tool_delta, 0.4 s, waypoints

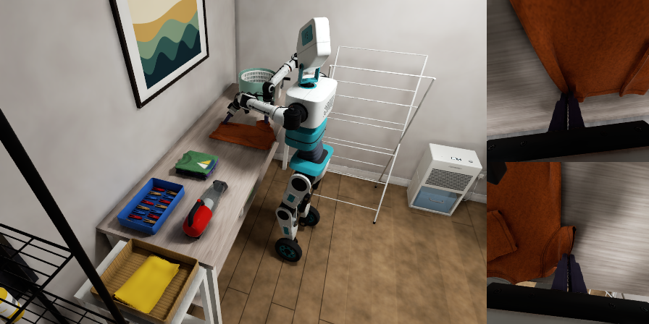R 160 1063 1798, 0 100 0, 34 0 94, 4. L -138 1084 1827, -50 85 18, -34 0 -94, 4. Base. Camera 1111, 0 62 78, 100 0 0

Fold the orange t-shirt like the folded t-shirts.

R501477471500500500499 L495506491500500500498 B500500500
